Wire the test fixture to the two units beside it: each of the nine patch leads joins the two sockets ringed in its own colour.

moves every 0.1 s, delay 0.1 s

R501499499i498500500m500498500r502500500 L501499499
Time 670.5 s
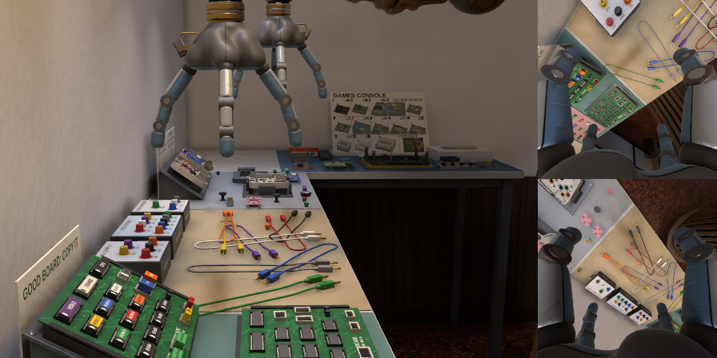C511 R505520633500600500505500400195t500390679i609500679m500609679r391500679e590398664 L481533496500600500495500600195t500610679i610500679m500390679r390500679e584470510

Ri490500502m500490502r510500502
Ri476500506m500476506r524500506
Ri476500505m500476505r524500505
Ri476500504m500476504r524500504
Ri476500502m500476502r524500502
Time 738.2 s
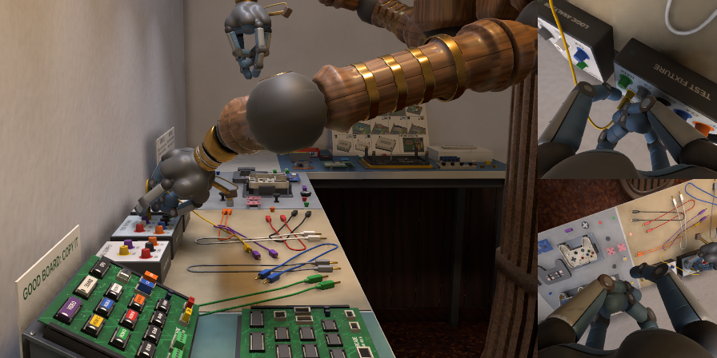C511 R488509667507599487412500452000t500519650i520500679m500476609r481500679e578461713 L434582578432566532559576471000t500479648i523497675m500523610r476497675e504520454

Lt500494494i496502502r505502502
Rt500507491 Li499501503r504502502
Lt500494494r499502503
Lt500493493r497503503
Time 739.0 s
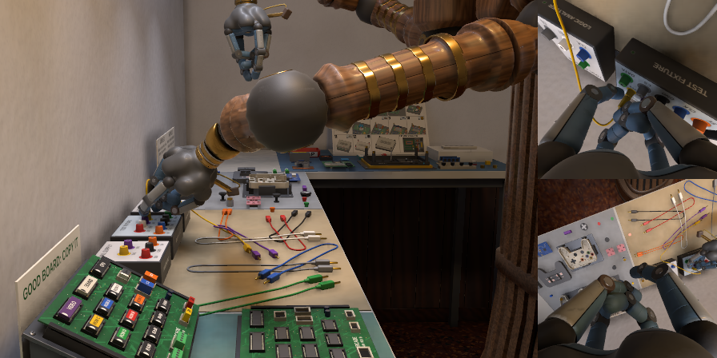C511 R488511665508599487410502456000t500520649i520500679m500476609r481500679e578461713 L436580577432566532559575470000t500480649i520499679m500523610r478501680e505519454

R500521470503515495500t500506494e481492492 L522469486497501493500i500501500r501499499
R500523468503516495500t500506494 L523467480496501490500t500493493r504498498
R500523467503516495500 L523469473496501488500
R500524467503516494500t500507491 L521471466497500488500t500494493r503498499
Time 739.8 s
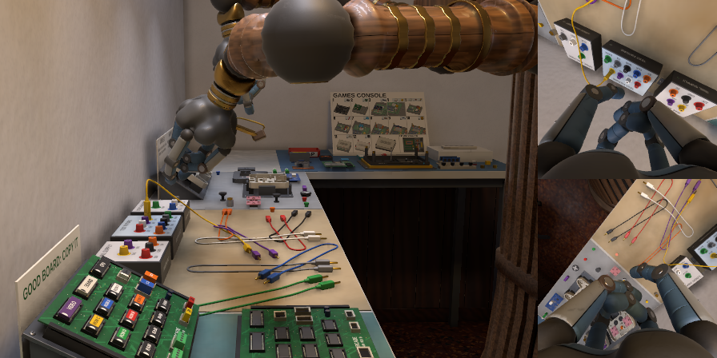C511 R487533636522597488403523506000t500520649i520500679m500476609r481500679e556458705 L455556551454584527577554466000t500481651i520500679m500523611r480500679e512494430

R499524468500517493500t500506493e473509489 L517478459499499490500t500493490e520484471
R499524468500517493500t500506494e474513490 L517479459499499489500e520486471
R499524467499517494500t500506494e476513490 L517478458499499490500e522488472
R500523468498516494500t500506494e478513491 L517478458500499490500t500493493e524489473
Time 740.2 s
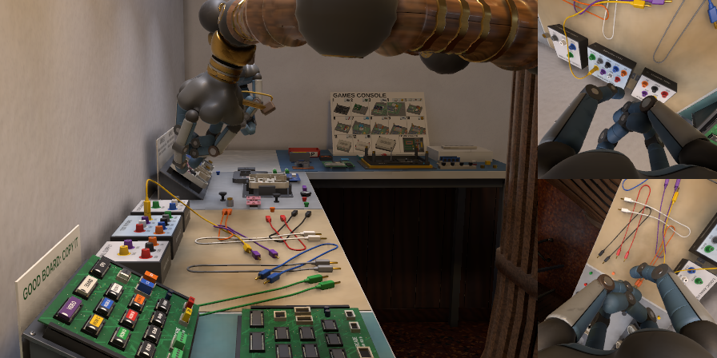C511 R486545621529594482411533531000t500519651i520500679m500476609r481500679e546461700 L463547533466590526584542466000t500481648i520500679m500524610r480500679e522488416

R500523468498516494500 L517479457500499490500
R500523468498517494500t500507491 L516479457500499490500t500493494
R500523468497517494500 L516479457500499490500t500494494
R499523469497517495500e485519494 L516479458500498490500e524492480
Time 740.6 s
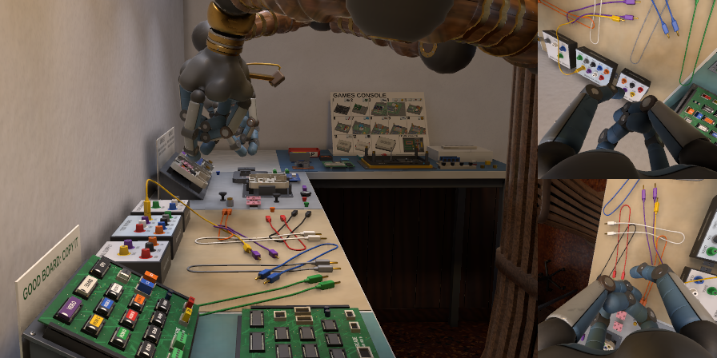C511 R486555607532590471426543551000t500520649i520500679m500477609r481500679e537469697 L470538514479594526590529468000t500481651i520500679m500524610r480500679e534485405

R500523469496517495500e486518494 L517479458500498490500e525492481
R501522468496517495500e488520495 L517479458500498490500t500493491e524493482
R501522469495516495500t500506493e489522496 L516480457501498490500t500493490e524494484
R500522469495516496500t500506494 L516480457501498490500
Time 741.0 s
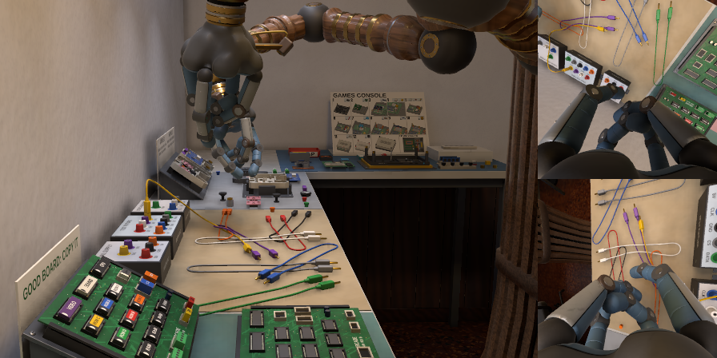C511 R485566592531585458445552565000t500520649i520500679m500476609r481500679e532477695 L478529496491596526594516471000t500481649i520500679m500523610r480500679e546481396

R500522469495517496500t500506494 L516480457500498491500t500493492
R501524469494517496500t500506494 L516480458501498491500
R501525469494517497500e495525498 L516480458501498490500t500493493e521493489
R501528470494517497500t500507491e495523497 L516480457501497490500t500494493e520491491
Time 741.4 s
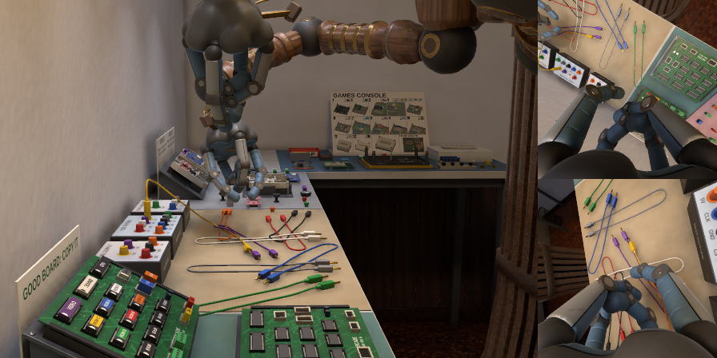C511 R485576577525579445467561572000t500519650i520500679m500477609r481500679e529487694 L485521477504596528596504474000t500481650i520500679m500524610r480500679e557480389

R501529472494515498500e495524497 L516480457501497491500t500494494e519493492
R501527479495511499500e496523497 L516482459501498491500e517490494
R502522487497507500500 L515482462501498491500e520475496
R501514495498504501500 L514483465501497492500t500493491e519476497
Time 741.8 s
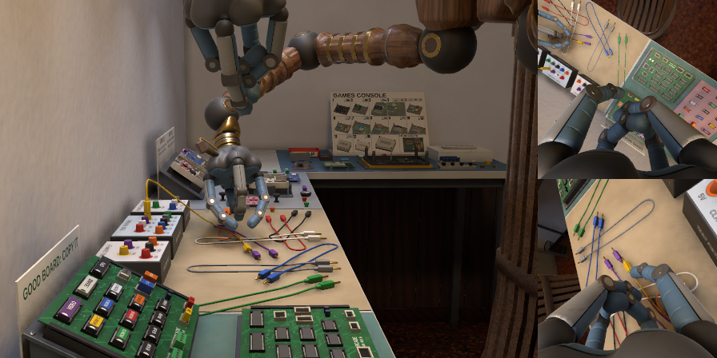C511 R484588567517575436482566573000t500520649i520500679m500476609r481500679e527495692 L492513459515594530597492477000t500481650i520500679m500523610r480500679e567473385

R501505499t500506493 L512485470500498493500t500493490e514480499
Rt500506494 L508491482500499496500t500493491e506486501
Rt500506494
Rt500506494
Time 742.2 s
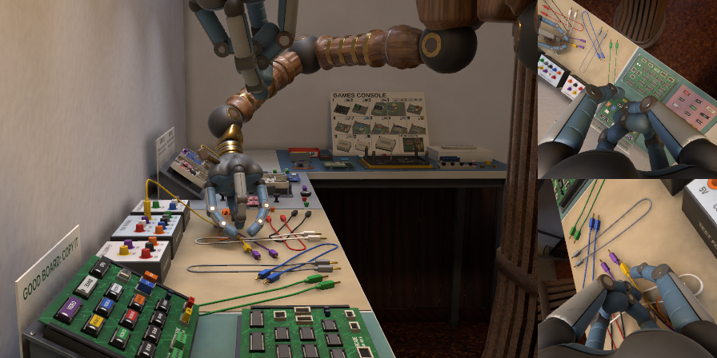C511 R484590567516574435482567572000t500519651i520500679m500476609r481500679e527496692 L495509450520593532597486480000t500481649i520500679m500524610r480500679e573468385

Lt500493493
Rt500507491 Lt500493493
Lt500494494
R501499502 L502499501
R501500503 L502499502
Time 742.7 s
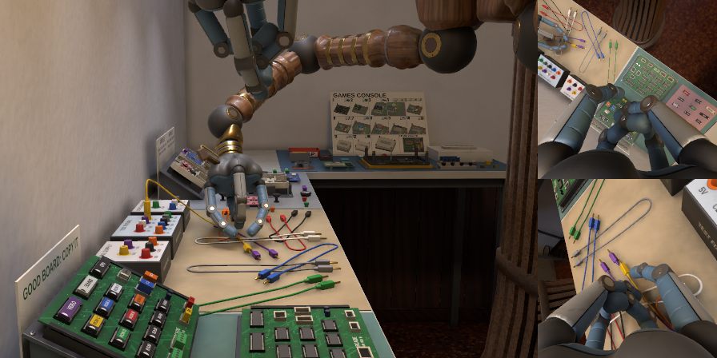C511 R484590567516574435482567572000t500520649i520500679m500477609r481500679e528496693 L495509450520593531597486480000t500481651i520500679m500524610r480500679e573468385

Lt500493491
Rt500506493 Lt500493490
Rt500506494 L501500501t500493491
Rt500506494
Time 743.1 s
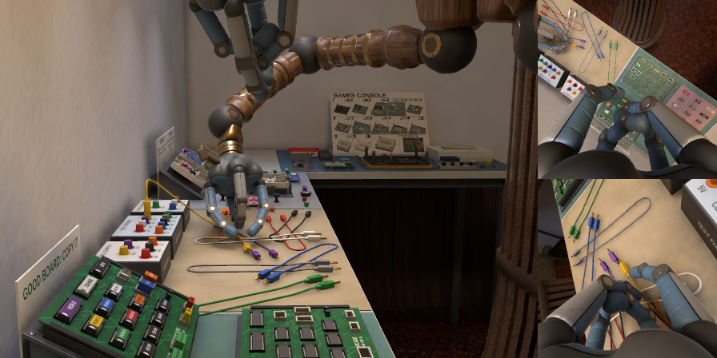C511 R484590567516574435482567572000t500520650i520500679m500476608r481500679e528497693 L495509451520593531597486480000t500481648i520500679m500524610r480500679e573468385

R503500497499501499500t500506494
R506503489496502499500 Lt500493493
R508507484493503499500t500507491 Lt500493494
R508510485493503499500 Lt500494494
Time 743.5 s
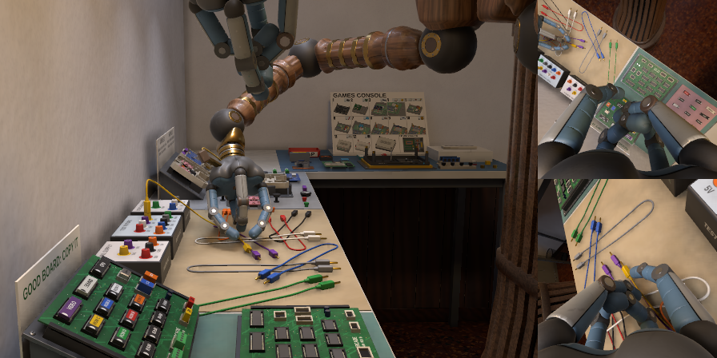C511 R486592563515570430485571569000t500520650i520500679m500477609r481500679e529502693 L495509451520593531597486480000t500481650i520500679m500524610r480500679e573468385

R505510490495503499500
R503508496 Lt500493493
R501506500 Lt500493491
R501505501t500506493 Lt500493490
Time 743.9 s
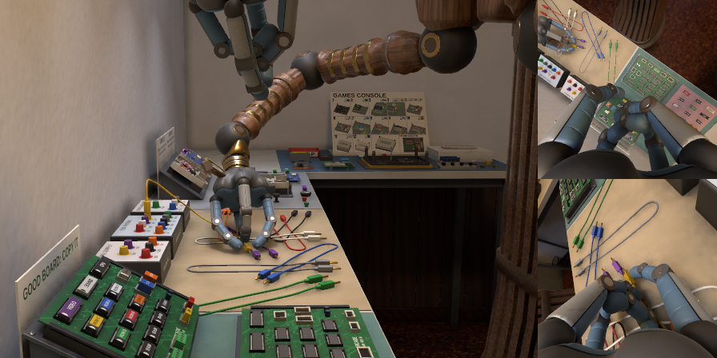C511 R487595560514567427488574566000t500520649i520500679m500476608r481500679e530508693 L495509451520593531597486480000t500481650i520500679m500523610r480500679e572468385

Rt500506494 Lt500493491
hold
Rt500506494i501501500
Ri501502500 Lt500494493
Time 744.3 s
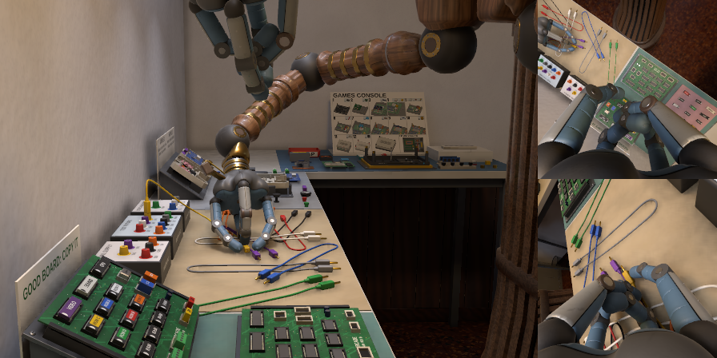C511 R487596560514567427488574566000t500519650i520499679m500476609r481500679e530509693 L495509451520593531597486480000t500481649i520500679m500524610r480500679e572468385

Rt500507491r499501501 Lt500494493
Rr498501501 Lt500494494
Ri490501499r517501492
Ri482501491r520501488
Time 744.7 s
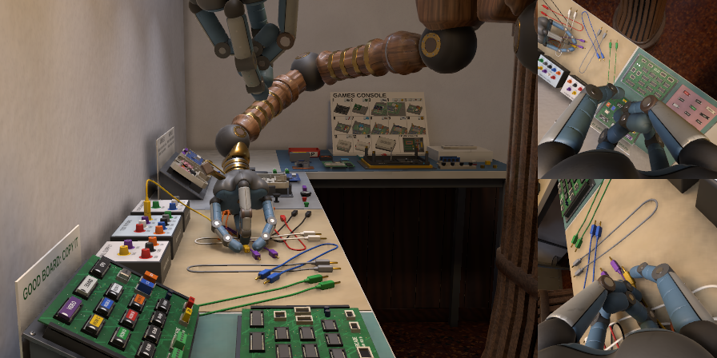C511 R487596560514567427488574566000t500520649i520500679m500476609r481500679e530509693 L495509451520593531597486480000t500481650i520500679m500524610r480500679e572468385

Lt500493491
Rt500506493i487501491 Lt500493490
R501500500t500506494 Lt500493491
Rt500506495r511500493
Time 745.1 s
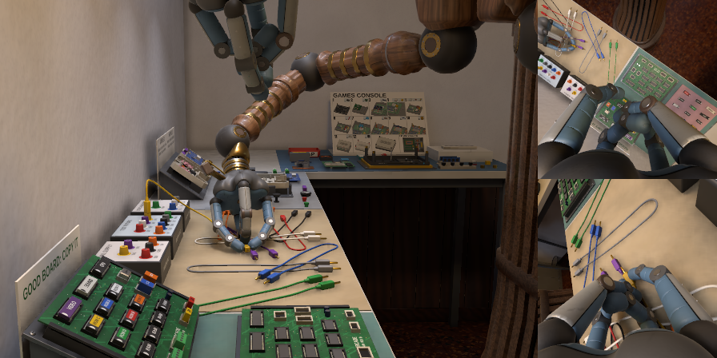C511 R487596560514567427488574566000t500520649i515500678m500476608r489500674e530509693 L495509451520593531597486480000t500481648i520500679m500524610r480500679e572468385

hold
Lt500493493
Rt500506491 Lt500494494
hold
Lt500494494
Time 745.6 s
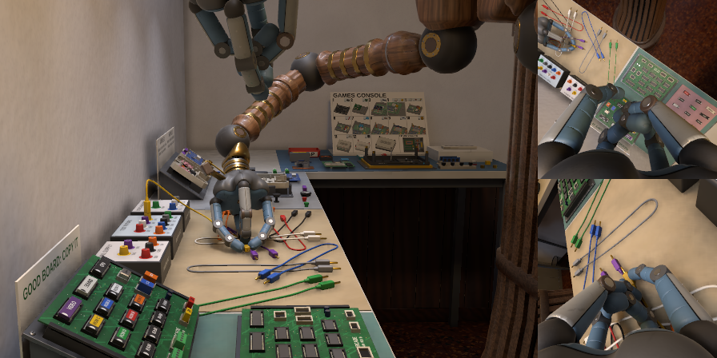C511 R487596560514567427488574566000t500520649i516500677m500477609r489500674e529509693 L495509451520593531597486480000t500481650i520500679m500524610r480500679e572468385

Lt500493493
Lt500493491
R500496500500499500500 Lt500493490
R499488499502498500500 Lt500493491
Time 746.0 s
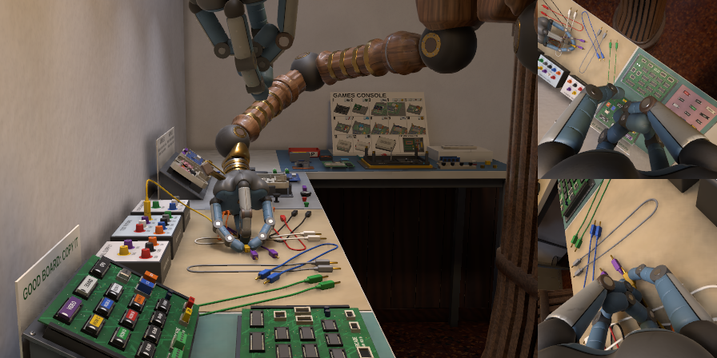C511 R487596560514567427487574566000t500520648i516500677m500476608r489500674e529508693 L495509451520593531597486480000t500480649i520500679m500523610r480500679e572468385

R497480497504495501500
R493476493507491502500e476470481
R490476489510489503500e469464472 Lt500494493
R488477488511487504500e468465466 L501499500t500494494
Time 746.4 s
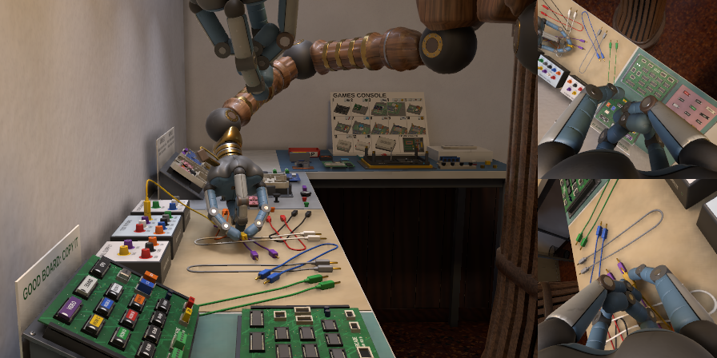C511 R484587557520575437477566571000t500520648i516500677m500476609r489501674e520496685 L495509451520593531597486480000t500481649i520500679m500524610r480500679e572468385

R488479488511486504500
R489481488511487505500 Lt500493494
R490484488511487506500 Lt500493493
R489484489510486506500 Lt500493491
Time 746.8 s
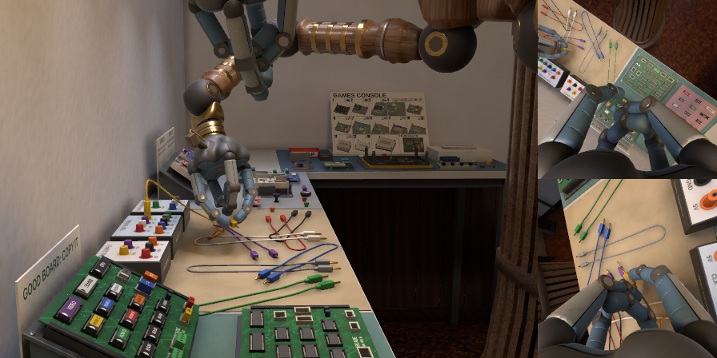C511 R479579553526586455458552575000t500520648i516500677m500476609r489501674e509482670 L495509451520593531597486480000t500481651i520500679m500523610r480500679e573467385

R489485489510486507500 Lt500493490
R490486489510487508500
R490487488509487508500e486478462
R490487489509486508500e488479462 Lt500494493
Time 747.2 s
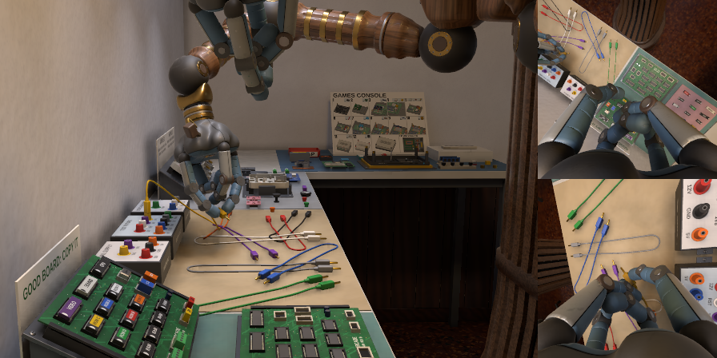C511 R474573548523594474438535570000t500519649i516500677m500476608r489501674e502472654 L495509451520593531597486480000t500480649i520500679m500524610r480500679e573467385

R490487490509486509500e490482464
R491487489508487509500e493482468 Lt500494494
R491488490507487510500
R491488490507487510500 Lt500493494
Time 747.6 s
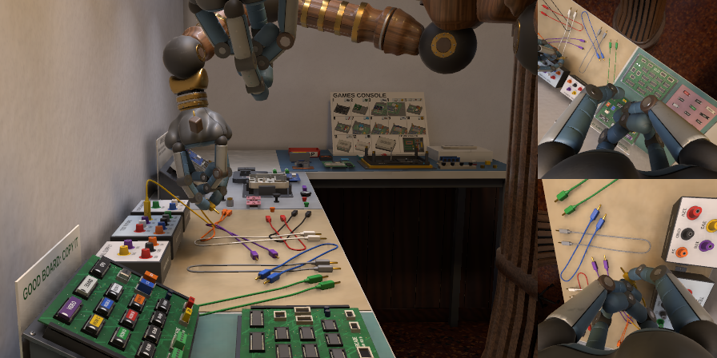C511 R468568543514598490421517558000t500520648i516500677m500476609r489500674e499463641 L495509451520593531597486480000t500481650i520500679m500524610r480500679e573468385

R491489490507487510500
R492489489506486511500e496495478 Lt500493491
R491489490505486512500e496501484 Lt500493490
R492490491505487511500e497500486
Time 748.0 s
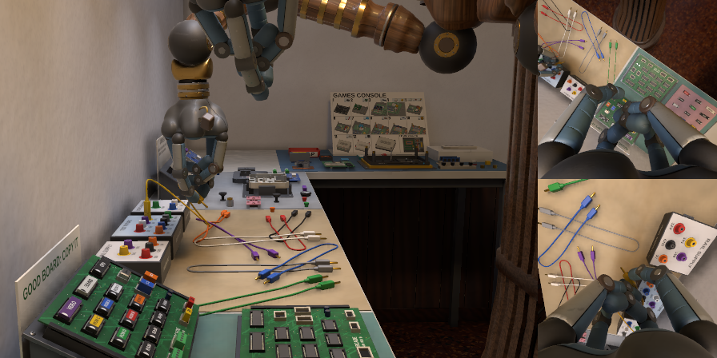C511 R463563539499600501409499541000t500520648i516500677m500476608r489500674e497459632 L495509450520593531597486480000t500480649i520500679m500523610r480500679e573468385

R492490491504487511500e496505489
R491490490503486512500e497505492 Lt500494493
R491491491503486512500e499498491
R491490491502486512500e498503495 Lt500494494
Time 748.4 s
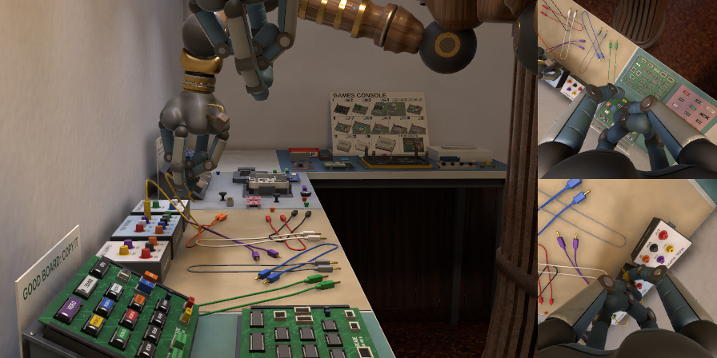C511 R458559534481598504404481520000t500520648i516500677m500476609r489500674e497459628 L495509451520593531597486480000t500481649i520500679m500524609r480500679e572468385

R492491491501487513500e497510500 Lt500494494
R491492492500487513500 Lt500493494
R491492492500486512500
R491492492499486512500 Lt500493491
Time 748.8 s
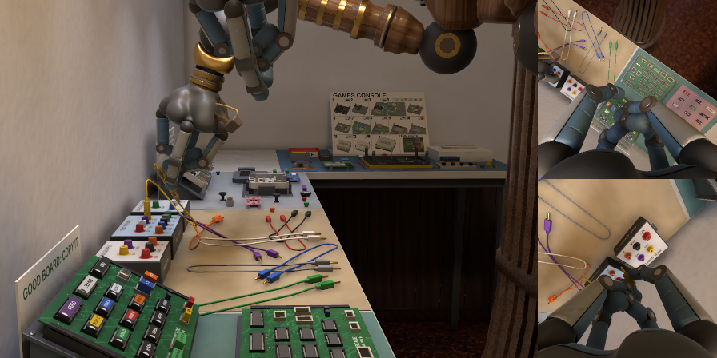C511 R453556530463593499407463500000t500520648i516500677m500476609r489500674e497460629 L495509451520593531597486480000t500481651i520500679m500523610r480500679e572468385

R490493493498486512500 Lt500493490
R490494493498486512500e502497507
R489495493497486512500
R488496493496486511500 Lt500494493
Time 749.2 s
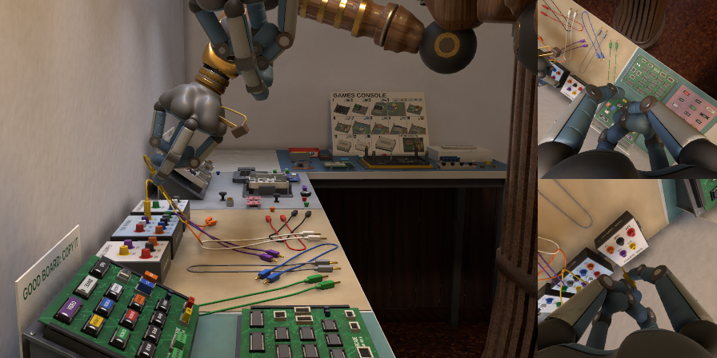C511 R447553525448585487417447482000t500519649i516501677m500476608r489500674e498458632 L495509451520593531597486480000t500480649i520500679m500524609r480500679e572468385

R488498493495486510500
R487501492495486510500 Lt500494494
R485506493494485510500e499518516 Lt500494494
R485513493493485509500
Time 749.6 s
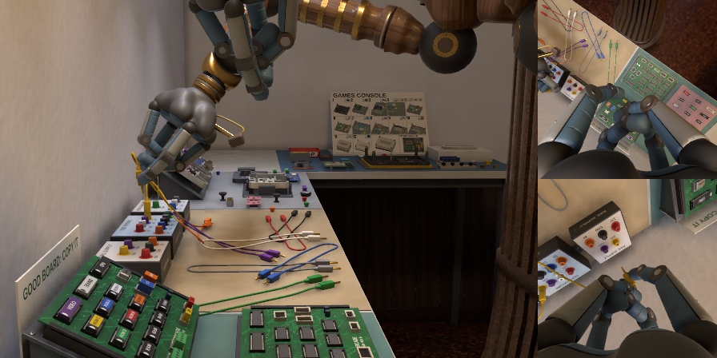C511 R441554521441575469432434469000t500520648i516501677m500476609r489500674e498464639 L495509451520593531597486480000t500481650i520500679m500524609r480500679e572468385

R486522494494486507500 Lt500493493
R489534495495489506500e495544512 Lt500493491
R492537498496493504500e496543509 Lt500493491
R497531499497496502500e497535505
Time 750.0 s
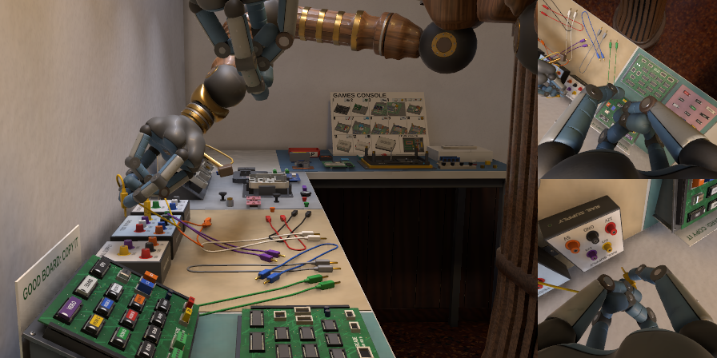C511 R435566518441567455443426464000t500520648i516501677m500476608r489500674e496480644 L495509451520593531597486480000t500480649i520500679m500523610r480500679e573468385

R500520501e498524502
R502509501e499513501
Re499504498 Lt500494493
Lt500494494
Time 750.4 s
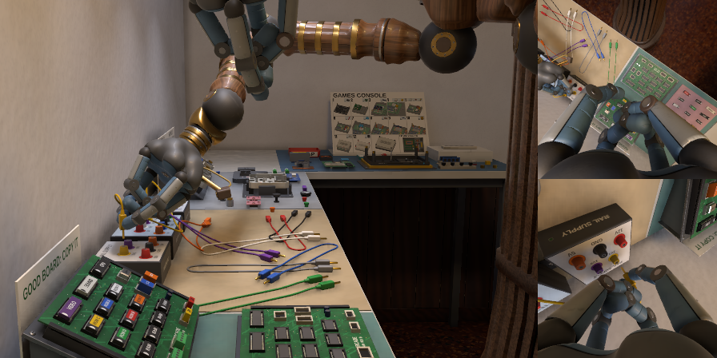C511 R435572517441566453444425464000t500520648i516501677m500476609r489500674e496486645 L495509451520593531597486480000t500481649i520500679m500524609r480500679e573467385

hold
Lt500493494
hold
R501500501500500501500 Lt500493491
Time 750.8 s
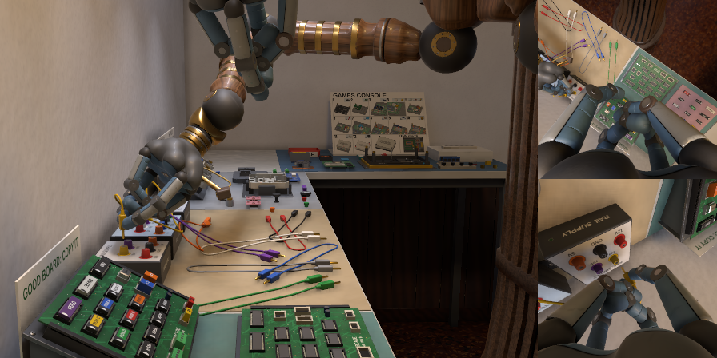C511 R435572517441566453444425464000t500520648i516501677m500476608r489500674e496486645 L495509451520593531597486480000t500481651i520500679m500523610r480500679e573467385

R501501501501502502500
R502502501502504502500
R502502500503504502500
R501504501502503501500
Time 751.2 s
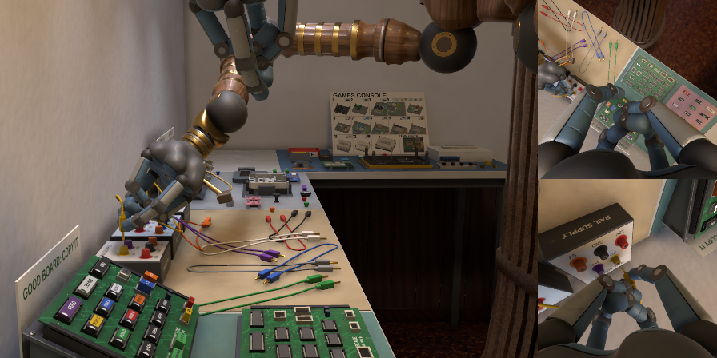C511 R435573517438566457445425464000t500519649i516501677m500476608r489500674e495487643 L495509451520593531597486480000t500480649i520500679m500524609r480500679e573467385

R501507501 Lt500494493
R501508501e498504494 Lt500494494
R501506501e499502495 Lt500494494
R501503501e499505496
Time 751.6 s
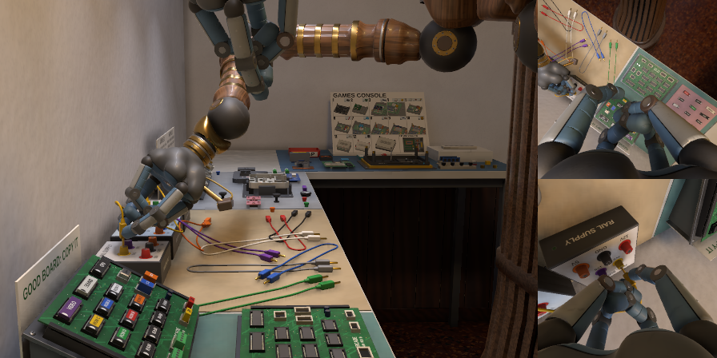C511 R435577517437566459445425464000t500520648i516501677m500476609r489500674e495489642 L495509451520593531597486480000t500481651i520500679m500524609r480500679e572468385

R501502501 Lt500493493
R500501501 Lt500493491
Lt500493491
hold
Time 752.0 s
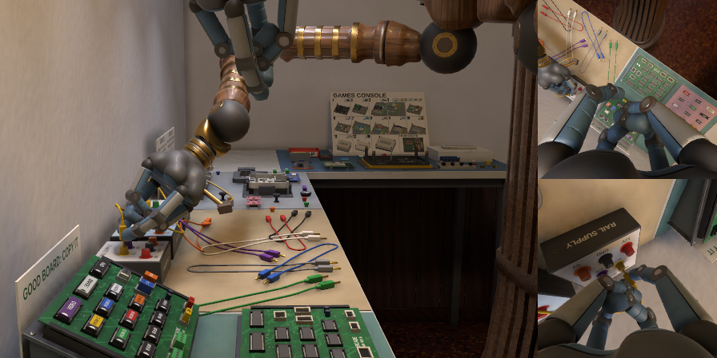C511 R435577517437566459445425464000t500520648i516502677m500476608r490501674e495490642 L495509451520593531597486480000t500480649i520500679m500524609r480500679e573468385

hold
R501504501
R501508501 Lt500494493
R501510501 Lt500494494
R500509501 Lt500494494
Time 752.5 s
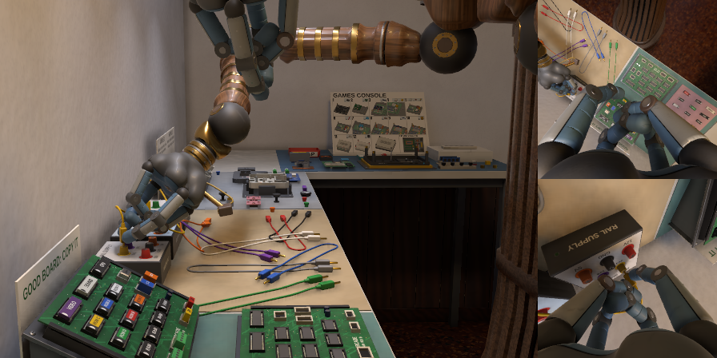C511 R435579517437566458445425464000t500520648i516503677m500476609r490502674e495492642 L495509451520593531597486480000t500481649i520500679m500524609r480500679e572468385

R500510501501500500500
R500512501 Lt500493493
R500510500 Lt500493491
R500509501t500506494e499505496 Lt500493491
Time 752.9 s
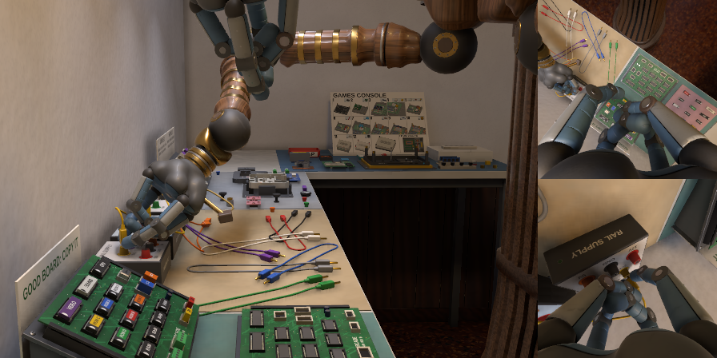C511 R435582518437566459445425464000t500520648i516505677m500476608r490503673e495495641 L495509451520593531597486480000t500481650i520500679m500523610r480500679e572468385

R500507501t500509488e499502497
Rt500513480e499504496
R500502500t500516476
R500499500t500518471i487494493 Lt500494493
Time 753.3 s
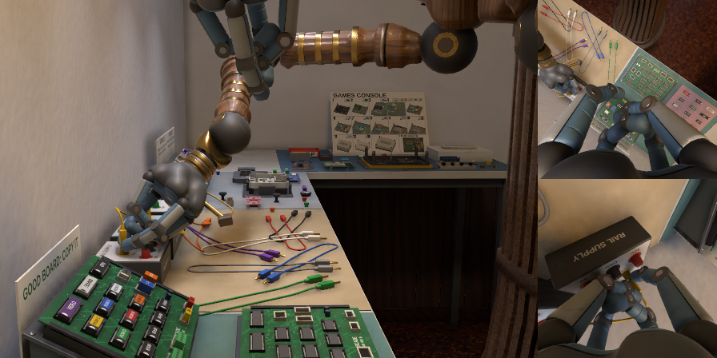C511 R435583518437566459445425464000t500521646i516506677m500476608r490504673e494495641 L495509451520593531597486480000t500480649i520500679m500524609r480500679e572468385

R501499501t500510485i487495493 Lt500494494
R501500501 Lt500494494
Lt500494494
hold
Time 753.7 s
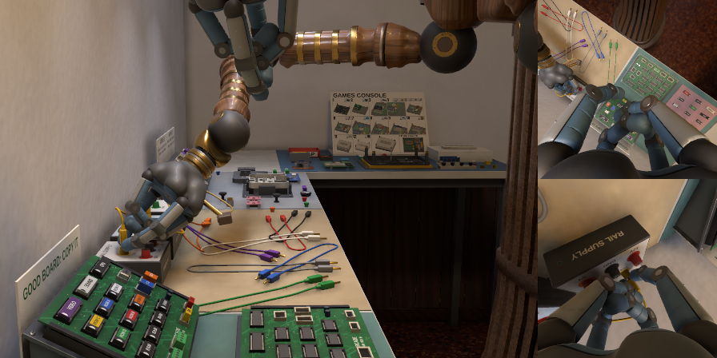C511 R435582517437566459445425464000t500521645i516503677m500476607r490501673e494495641 L495509451520593531597486480000t500481650i520500679m500524610r480500679e572467385

Rt500505497i506500500r491500501 Lt500493491
Rt500505497i510500500 Lt500493491
Rt500505497r490500500 Lt500493491
Rt500510485r490500500
Rt500511483i499500500
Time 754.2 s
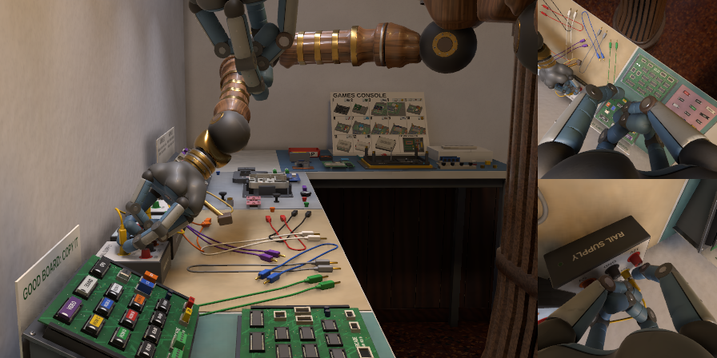C511 R435582517437566459445425464000t500520648i524503677m500477608r482501673e494495641 L495509451520593531597486480000t500480649i520500679m500524609r480500679e572467385

Rt500513481r497500501 Lt500494493
Rt500509486i496500500 Lt500494494
Rt500506493r500499502 Lt500494494
Rt500508489r501499502 Lt500494494
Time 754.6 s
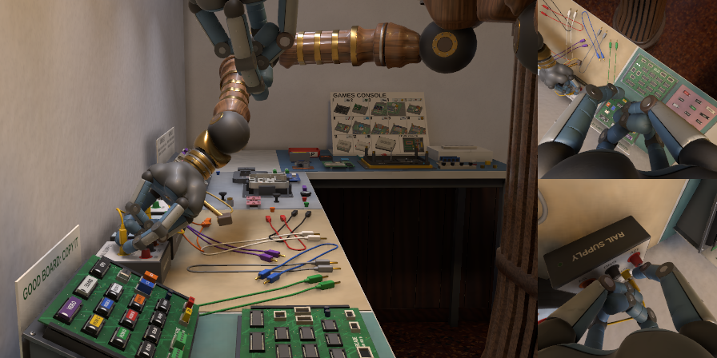C511 R435583517437566459445425464000t500521645i522503677m500476607r477502674e494495641 L495509451520593531597486480000t500481650i520500679m500524609r480500679e573467385

Rt500507492
Rt500511483r502499500 Lt500493491
Rt500514478r502499498
Rt500517473r502499496 Lt500493491
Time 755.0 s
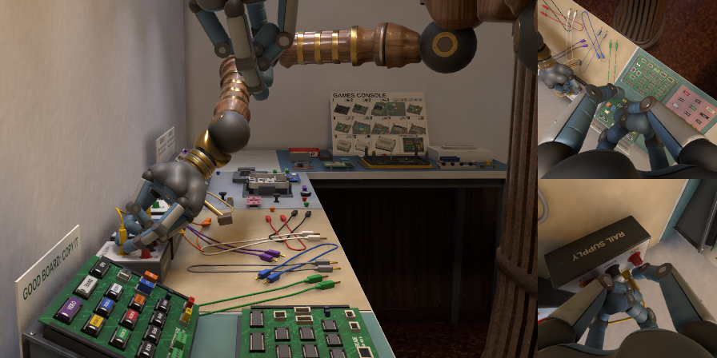C511 R435583518437566459445425464000t500521647i521503677m500475607r478501676e494495641 L495509451520593531597486480000t500481649i520500679m500524609r480500679e573467385

R501498501t500511487r500499497
R501491500501500498500t500506493m500498506r498499497e498486494 Lt500494493e497501501
R500485500503500495500t500505495m500497505r497500501e497473488
R499484500505500492500t500505495i499498501r500500503e497465482 Lt500494494
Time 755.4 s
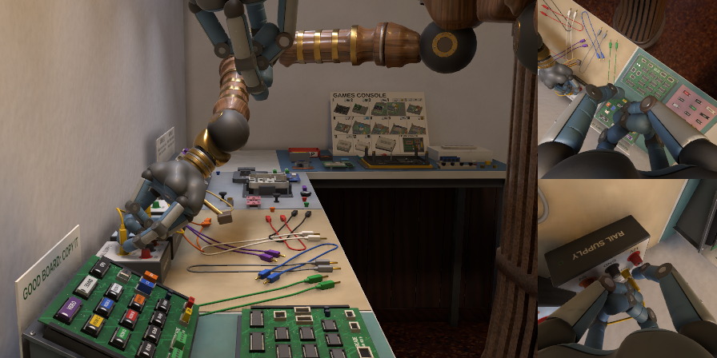C511 R435581517438567460444426463000t500522646i521503677m500477607r479500672e494492641 L495509451520593531597486480000t500480649i520500679m500524609r480500679e573467385

R499486499506500490500m500498506r506500502e498461478 Lt500494494
R498488498508500488500t500506494i499498501r507500501 Lt500494494
R497488498509500488500t500506494r504500502
R497491498508500488500t500506495i499499501r500500503 Lt500493491
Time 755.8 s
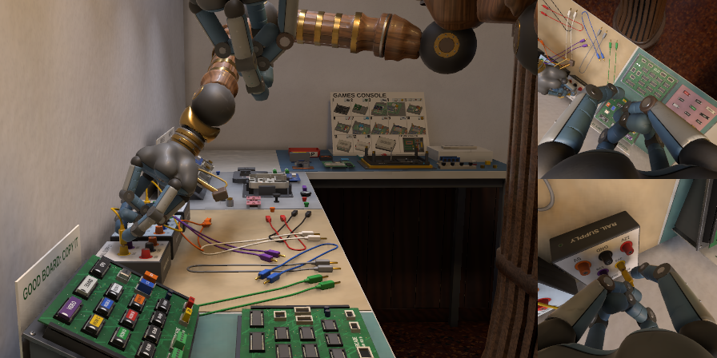C511 R434576517450580468433440456000t500520649i520501678m500476608r483500674e494472630 L495509451520593531597486480000t500481650i520500679m500524609r480500679e573467385

R498493498507500489500t500506494r498500504 Lt500493491
R498495499505500491500r498500503e498495481
R499497500504500494500t500507491
R500497500502500497500t500507491
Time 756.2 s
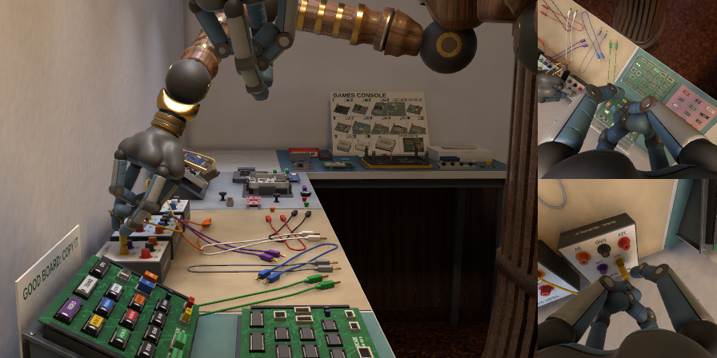C511 R433574516463589475425455451000t500519650i520500679m500477608r481500679e493468623 L495509451520593531597486480000t500480649i520500679m500524609r480500679e573467385

Lt500494493
Lt500494494
Rt500506493 Lt500494494
Lt500494494
Rt500506494
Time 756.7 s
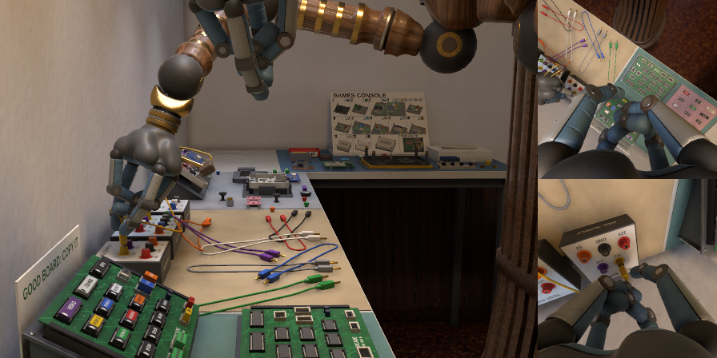C511 R433573516464590476424457451000t500520649i520500679m500476608r480500679e493468623 L495509451520593531597486480000t500481650i520500679m500524609r480500679e573467385

R501500501t500506495 Lt500493491
R501500502
Lt500493491
Rt500506491
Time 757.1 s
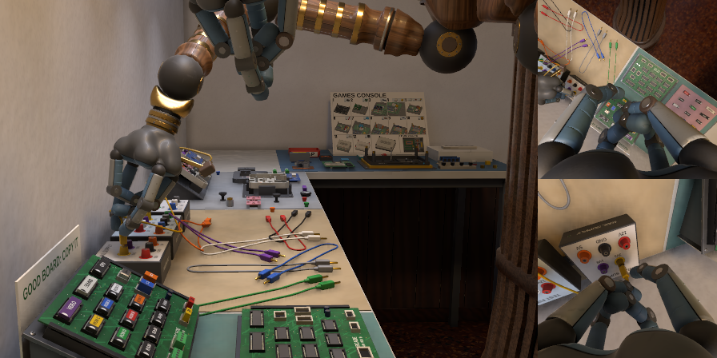C511 R433574516464590476424457451000t500520650i520500679m500477608r480500679e493468623 L495509451520593531597486480000t500480649i520500679m500524609r480500679e573467385

Lt500494493
Rt500506491
Lt500494494
Rt500506493i481500490r518500490 Lt500494494
Rt500506494i480500488r520500488 Lt500494494
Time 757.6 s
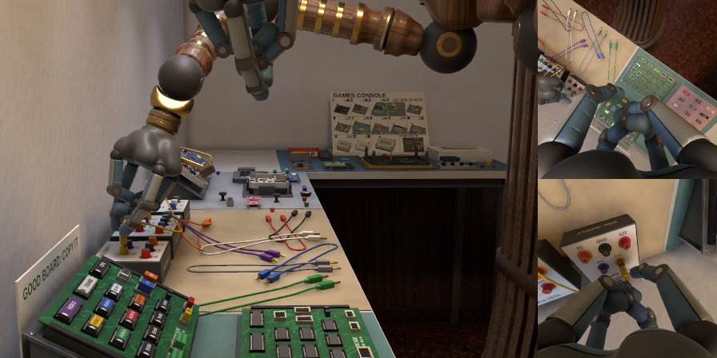C511 R433574516464590476424457451000t500520648i517500678m500476608r483500678e493468623 L495509451520593531597486480000t500481650i520500679m500524609r480500679e573467385

Ri480500488r520500488
Rt500506495i481499487r519499487 Lt500493491
Lt500493491
Ri481499487r518499487
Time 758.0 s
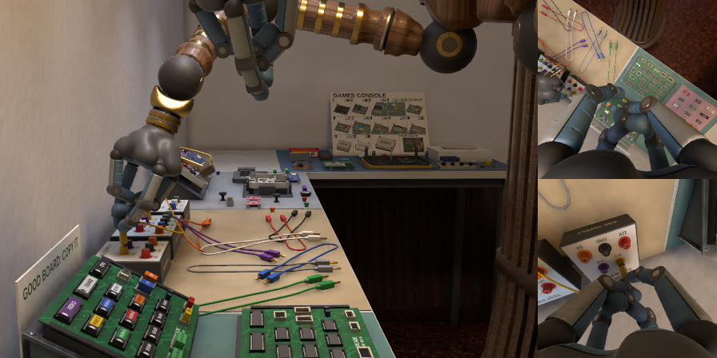C511 R433574516464590476424457451000t500520650i510500675m500477608r490500674e493468623 L495509451520593531597486480000t500480649i520500679m500524609r480500679e573467385

Rt500506491
hold
Lt500494493
Lt500494494
Lt500494494
Lt500494494
hold
R502503501 Lt500493491
